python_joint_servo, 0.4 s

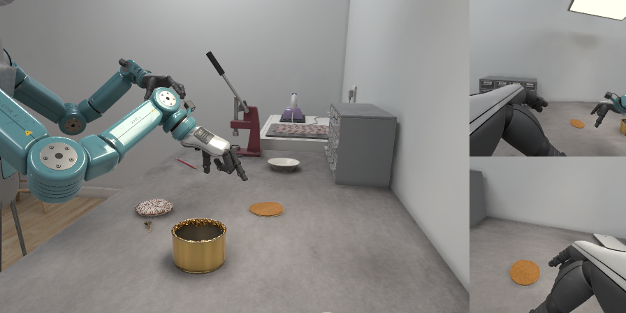R joints 52 35 -36 101 11 -90 98, 642 -288 862, 40 23 -89, 53 -85 2, 69, tips 15 -12 123, 16 101 125, 6 43 74. L joints 53 23 -11 97 78 -73 19, 580 105 1012, -12 -79 -60, -90 34 -27, 96, tips 15 12 123, 21 -106 124, 4 -106 125. Torso joints 219. Camera 317 -1096 1120, 39 89 -24, 92 -39 2
right.servo_j([0.910, 0.610, -0.629, 1.763, 0.198, -1.565, 1.703])
right.gripper.move(0.069)
right.move_thumb(0.015, -0.012, 0.123)
right.move_index(0.016, 0.101, 0.125)
right.move_middle(0.006, 0.043, 0.074)
left.servo_j([0.917, 0.399, -0.188, 1.696, 1.355, -1.281, 0.338])
left.gripper.move(0.096)
left.move_thumb(0.015, 0.012, 0.123)
left.move_index(0.021, -0.106, 0.124)
left.move_middle(0.004, -0.106, 0.125)
torso.move(0.219)

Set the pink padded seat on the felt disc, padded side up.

right.servo_j([0.732, 0.759, -0.619, 2.197, 0.247, -1.697, 1.725])
right.move_thumb(0.016, -0.012, 0.123)
right.move_index(0.016, 0.105, 0.123)
right.move_middle(0.006, 0.044, 0.074)
left.servo_j([0.920, 0.400, -0.188, 1.698, 1.354, -1.282, 0.341])
torso.move(0.218)
